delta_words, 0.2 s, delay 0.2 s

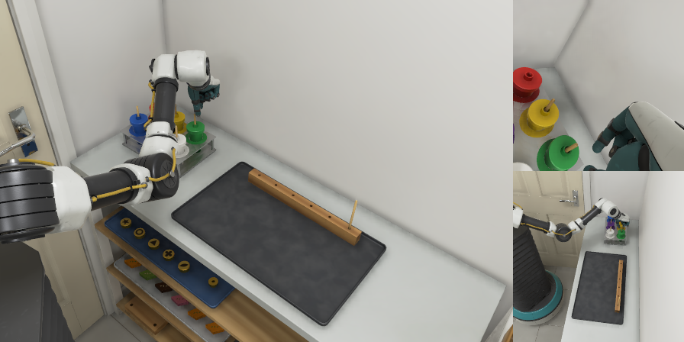R -123 784 1113, 0 100 0, 12 0 99, 7, tips 15 31 124, 15 63 125, 6 43 74, -10 40 66, -21 39 60. Base. Camera 1815, 3 67 74, 100 -5 0

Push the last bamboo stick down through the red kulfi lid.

R left 1 tipaway 0 open 1t500500500i500500500m500500500r500500500l500500500 B455447404
